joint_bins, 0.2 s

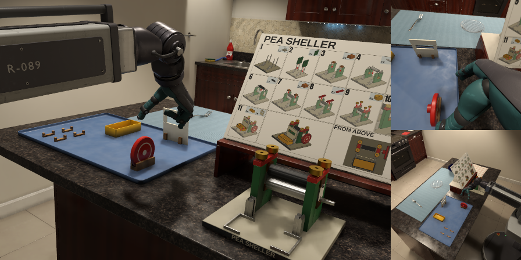R joints -5 96 21 17 -67 23, 627 138 144, -15 49 -86, 96 -15 -25, 93, tips 15 -10 122, 24 103 119, 7 105 123, -9 31 78, -18 32 70. Torso joints 701. Base. Camera 88 -541 381, 67 69 -29, 73 -68 7

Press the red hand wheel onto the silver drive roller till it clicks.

128 121 129 154 128 99 254 128 128 128 128 128 128 128 128 128 128 128 128 128 128 128 128 128 128 128
